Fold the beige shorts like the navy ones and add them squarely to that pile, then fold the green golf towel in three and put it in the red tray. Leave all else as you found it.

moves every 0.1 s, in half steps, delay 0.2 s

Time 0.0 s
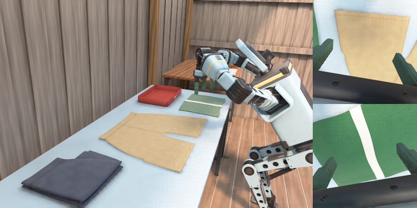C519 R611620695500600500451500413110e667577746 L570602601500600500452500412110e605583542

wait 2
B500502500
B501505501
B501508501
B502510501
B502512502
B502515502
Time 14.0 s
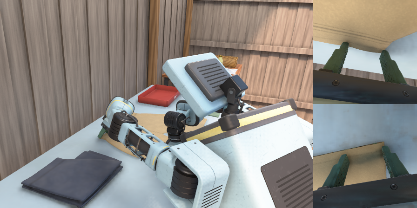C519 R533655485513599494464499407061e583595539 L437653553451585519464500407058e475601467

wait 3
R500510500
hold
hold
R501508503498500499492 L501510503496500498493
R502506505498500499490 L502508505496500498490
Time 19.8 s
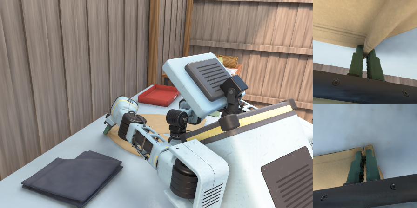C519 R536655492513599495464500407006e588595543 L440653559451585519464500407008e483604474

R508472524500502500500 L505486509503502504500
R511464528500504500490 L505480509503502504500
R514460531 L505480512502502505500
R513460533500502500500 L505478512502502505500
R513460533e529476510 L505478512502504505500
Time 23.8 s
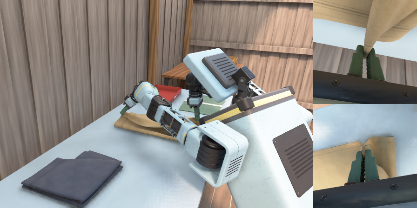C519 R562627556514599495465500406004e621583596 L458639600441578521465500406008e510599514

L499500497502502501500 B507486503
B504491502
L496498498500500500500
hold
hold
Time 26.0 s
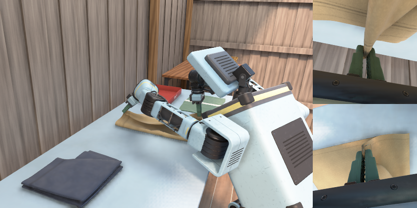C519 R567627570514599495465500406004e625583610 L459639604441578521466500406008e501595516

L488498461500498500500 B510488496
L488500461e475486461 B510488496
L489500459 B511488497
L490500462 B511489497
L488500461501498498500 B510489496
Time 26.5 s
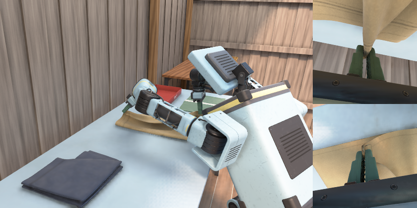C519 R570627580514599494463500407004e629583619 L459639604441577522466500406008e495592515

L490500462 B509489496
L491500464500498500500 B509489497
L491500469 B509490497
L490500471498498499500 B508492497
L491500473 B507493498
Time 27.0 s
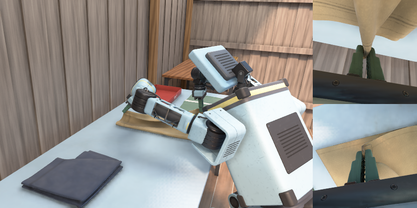C519 R572627587514599494462500407004e631583625 L459639604441578522466501406008e492591515

L494500477 B506493498
L494500481 B505494498
L497500487e497492492 B503496499
L496500489 B502497499
hold
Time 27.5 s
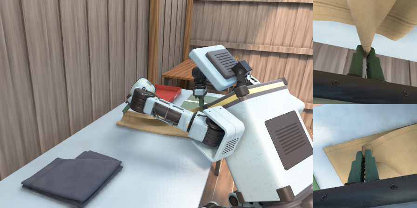C519 R574627593514599494461500408004e634583630 L459639605441578522466500406008e490591515

hold
hold
hold
hold
hold
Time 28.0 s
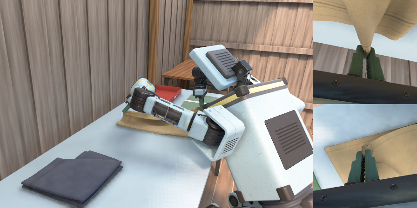C519 R574627593514599494461500408004e634583631 L459639604441578522466500406008e490590515

R500500500
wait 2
R503504504 L500500504
R505510509 L502502510
R506516514500498500500 L504504515
R506522519 L504506520
R507528521 L505508522498502499500
R508532524500498500500 L504510524
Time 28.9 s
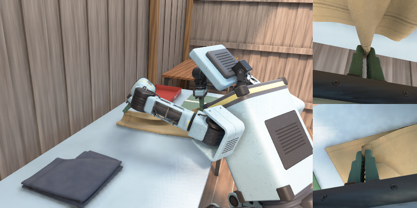C519 R575630596514599494462500407004e636586633 L460639607441578521466500406008e491590519

R508534524 L505510527
R508536524500498500500 L505512527501500498500
R509536522 L504514524
R509536522 L503516521
R507536521e516512508 L503518521
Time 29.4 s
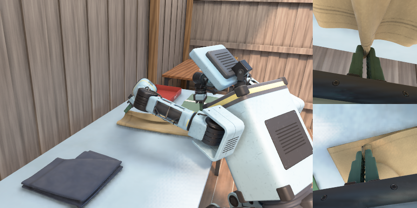C519 R577639602514599494464500407004e640592636 L461643614443579521465500406008e494593526

R506536519500498500500 L502520519
R507534517 L501520516
R505530513 L502518514500500500500
R504522511 L501516512
R503516508 L500510509
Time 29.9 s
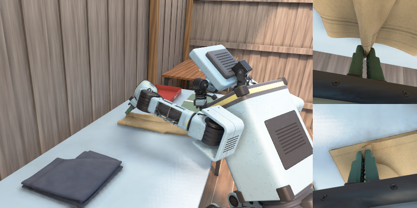C519 R579648607514599495464500407004e643596637 L462647619443579521465500406008e497596530

R502510505
L499502502
hold
hold
hold
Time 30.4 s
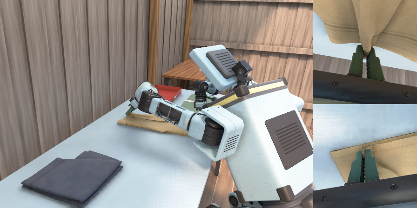C519 R579652609513599495464500407004e644597638 L462649620443579521465500406008e498598532

R503504504501500498512 L500500504500500500508
R505502507501500498516 L503500508501500498512
R505498509 L504500511
R505494509500500500510 L504498511500500500510
R505496509 L505496509
R504496511500500500510 L505496509500500500510
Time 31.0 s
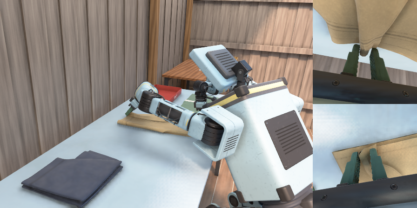C519 R580652611514599495464500407027e645597638 L463649622444580521465500406028e499598534

R502496510 L504496511
R503496508 L505498509e510492512
Le505494504
R502500501 L501498503
hold
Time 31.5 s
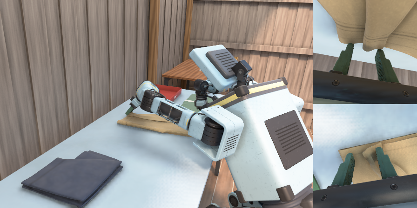C519 R581651613514599495464500407040e647597639 L464648625443580521465500406040e501597536

hold
hold
R503502508 L503502508
R505504513 L506504514
R507504517 L507504517
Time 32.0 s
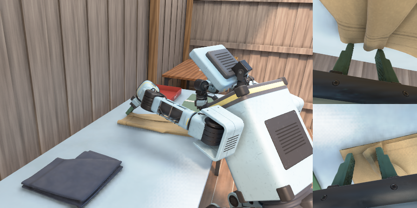C519 R581651613514599495464500407040e647597639 L464648625443580521465500406040e501598536

R507502517 L507502517
R507502517 L506502519
R506502519 L506500519500500500497
R506500519 L506500519
R507500517500500500497 L507500517
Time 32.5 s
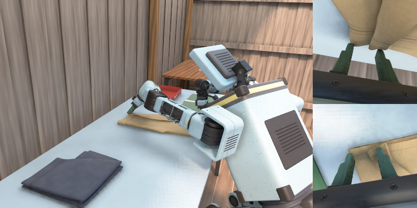C519 R583652618514599495464500407040e650598639 L466649630444580521465500406038e505599541

R507500517 L507502517499500502500
R508500520500500500496 L506500519
R508500520 L506500519
R507502517 L506500519502500501496
R505502516 L507502517
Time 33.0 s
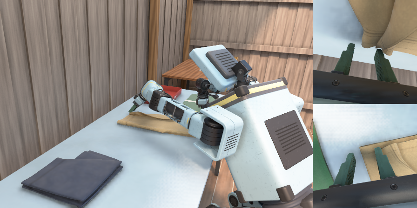C519 R585652623514599495464500407036e653599640 L468649635443579521465499406037e511601547

R507502517500500500496 L507502517501500503497
R508502520 L506500519
R506502519500500500497 L506500519500500500497
R507502517 L506500519502500501500
R507502517500500500497 L507502517501502503497
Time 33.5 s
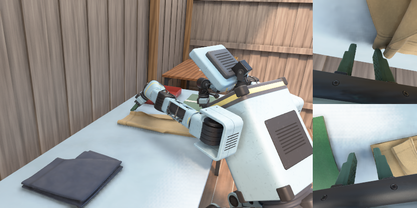C519 R587652628514599495464500407029e656599641 L470649640442579521465500406029e517604552

R507502517 L507504517
R505502516e509494500 L506502514
R504502511 L506500510
hold
hold
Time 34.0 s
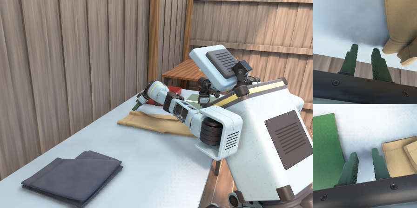C519 R589653632514599495464500407026e658599641 L472650644442578522464500407026e529608559

hold
hold
hold
R500490500500502500503 L503490495500500500503
R498480499502506501509 L506478487499502497510
R497470496501510503500 L511466477500506496500e426446455
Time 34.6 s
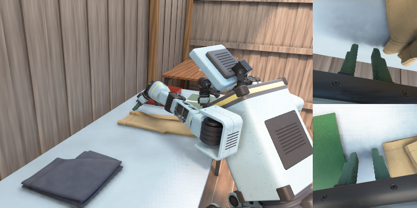C519 R589652632514599495464500407026e658599641 L472650644442578522464500407026e531608560

R498462495501512503508 L519458471498510495507
R498456495501514503500 L521452461497510492500
R496454494501518503506 L526450457497512492506
R496460494501520503500 L527456455495516491500
R496466494502520501505 L529464459494516490505
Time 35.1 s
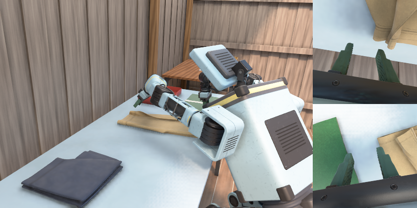C519 R589642631511599494454500411049e659595640 L476639636447581525457500410048e512595547

R495472491502520501500 L528472460494516490500
R494474490501520503505 L528474460493518492505e473474455
R494474490501520503500 L527474458493518492500e476472457
R495474488502522501505 L527474458491518491506
R495476488502522501500 L527478458491520491500
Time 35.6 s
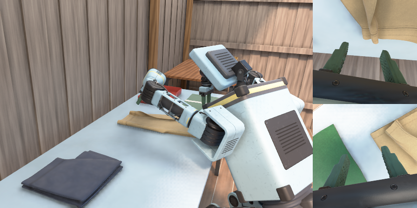C519 R587634629508600494438500422059e659591639 L484630624457586529443499418059e501586533

R494478490502522501505 L527480458491520491504
R493478488504522502500 L529478459490520493500
R494478486503522504505e498482495 L528478460490522493505
R494480486501524503500e499476493 L528480460488522492500
R491482487502524501504e496482494 L528482460488522492504
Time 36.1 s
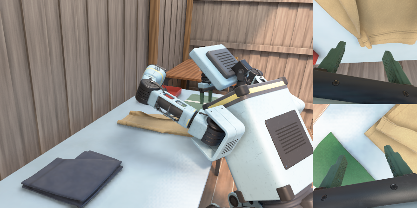C519 R586627626505600495422501437074e658587638 L492624613469591528428497431074e496582522

R490482484502524501500 L529484459488524492500e492488471
R490484484502524501503 L528486460488524492504
R492482485504524502500 L528484460487526494500
R491484482502524501504 L528488460487526494503
R489488481502524501500 L527488460486526493500
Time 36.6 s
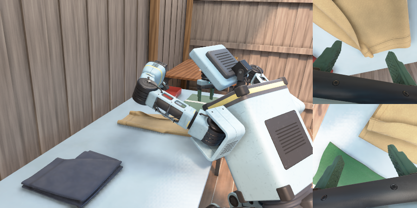C519 R583622622503600496410500457081e656582637 L500619601481595524414495449082e493579514

R489490481502526501500 L528488460486528493500
R492490480502526501500 L528490460486530493500
R490490479504526502504 L528492460486530493504e499492488
R488492479504526502500 L530494461484530492500
R488494479502526501500 L528494460483530494500
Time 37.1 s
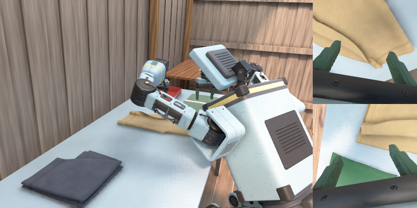C519 R580618616500600498401500483089e653577634 L508616589493599514402496478089e491578509

R489496481502524501500 L526496466485528495500
R491498482503522499500 L523498471487526496500
R494500486501516498500e493486492 L516500477489520495500
R495500491500512500500 L511500483493514496500
R495500496 L506500492
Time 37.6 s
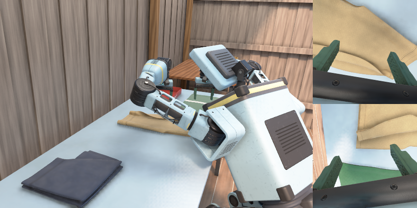C519 R577617611500600500400500503089e650575633 L514615580499600502400499502089e491578508

R499500497 L504500497498502499500
R500500500
hold
hold
B501498504
B503493510
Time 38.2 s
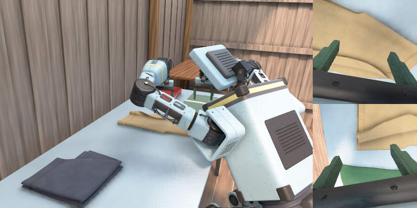C519 R577617610500600500400500507089e650573632 L515615579500600500400500507089e491579508

B506488518
B508483526
B510478533
B512474539
L501500503 B514471544
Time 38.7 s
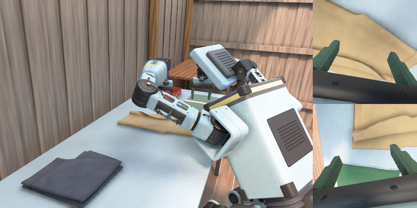C519 R573617612500600500400500500089e645573637 L514615577500600500400500500089e493579505

B516469548
B517467552
B517466553
B517465554
B517465554
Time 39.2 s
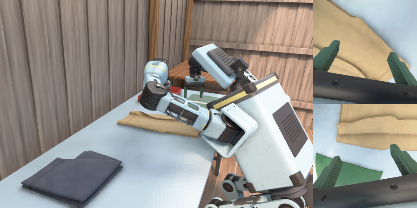C519 R560617618500600500402500480089e625573658 L509615571500600500402500480089e504579496

B517466553
B516468549
B515471545
B513474540
B511478534
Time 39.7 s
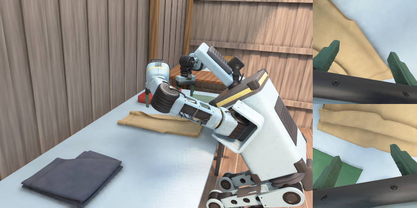C519 R547617621500600500408500462089e603573673 L506615566500600500408500462089e516579491

B508482527
B506487520
B504492513
hold
hold
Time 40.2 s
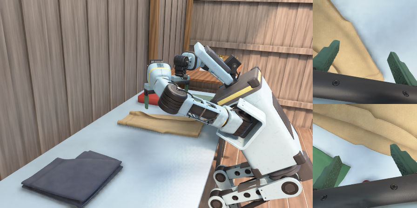C519 R541617622500600500412500453089e592573678 L505615563500600500412500453089e522579489

hold
hold
hold
R493506492500504500503 L497500492500504500500
R486510482500510500505 L495502484500508500500
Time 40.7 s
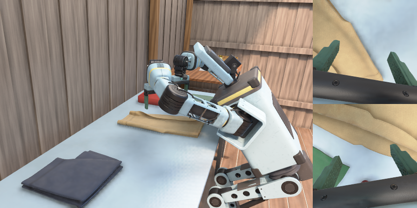C519 R541617621500600500412500453089e591573678 L505615562500600500412500453089e522579489

R479518474500516500500 L492504476500512500500
R472524466500520500503 L491504469500516500500
R466528461500524500500 L487504463500522500500
R465532458500526500500 L486504460500524500500
R466536461499524502500 L488506465500524500500
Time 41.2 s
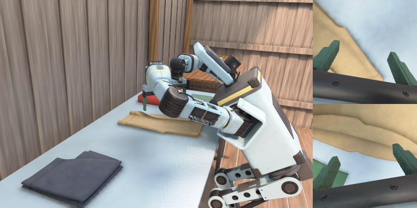C519 R534623614501600500405501468097e584574672 L503615555500600500406500466089e523581483

R470536465501524503503 L490508471500526500500
R474538472502522501500e477508469 L494506477500526500500
R477540475500520500500e481508475 L496506485500526500500e506500487
R481538480499520502500 L498506490500526500500e504498493
R483538485499520502500 L498506495500526500500e500506496
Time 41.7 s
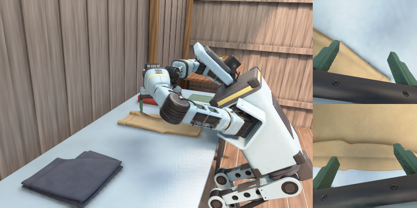C519 R526633605500600500401501489100e576577662 L500617547500600500401500490089e524584477

R484540488500518500500 L500508496500528500500
R485542486500516500500 L500508496500528500500
R486542488500516500500 L499508497500528500500
R488542492499514502500 L501508498500528500500
R492540494499512502500 L501508498500526500500
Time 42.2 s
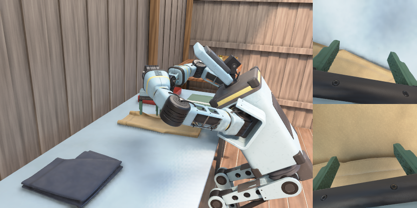C519 R522643601500600500400500505100e572581659 L500619546500600500401500513089e524586476

R495534496500510500500 L501508498500522500500
R496526498500508500500 L500506500500516500500
R497518501 L500504500500510500500
R499508506500502500500 L500502500500506500500
R503502513
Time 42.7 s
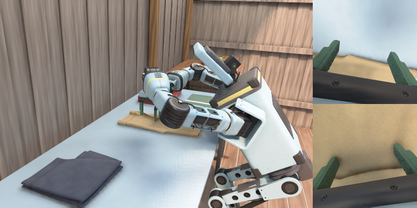C519 R520653600500600500401500515100e570586657 L500621546500600500406500534089e524588475

R506500521
R505500527
R506500532
R509500536
R507500539e519492529
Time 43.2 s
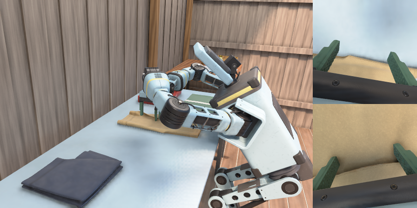C519 R521653605500600500401500516100e571587661 L500621546500600500406500535089e523588475

R507500539
R508498538
R510500538 L500500500
R509500540
R507500539
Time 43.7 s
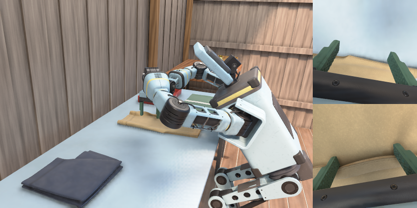C519 R523653616500600500401500516100e576586668 L500621546500600500406500535089e524588475

R508500538
R508500538
R508500538
R508500538
R507500539
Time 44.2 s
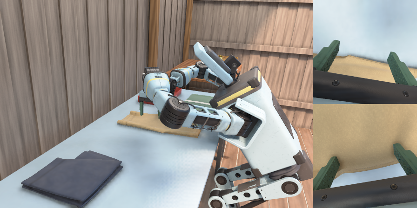C519 R526653627500600500401500516100e583587678 L500621546500600500406500535089e524588475

R507500539
R508500538e523498522
R508500538e522496520
R508500538e522498520
R508502538
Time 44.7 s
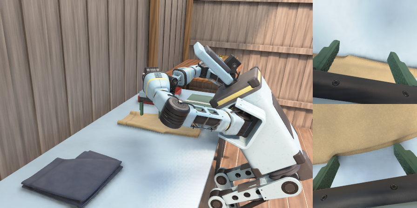C519 R528653637500600500401500516100e588587683 L500621546500600500406500535089e524588475

R507500535
R507500530
R505500522
R504500515
hold
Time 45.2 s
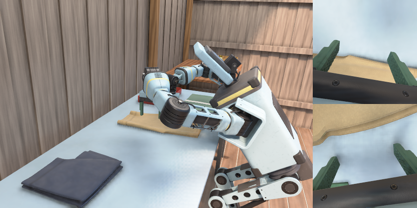C519 R530653646500600500401500516100e593587688 L500621546500600500406500535089e524588475

hold
hold
R500494500 L503504508
R500490500500500500497 L507508517
R501486498 L514514527
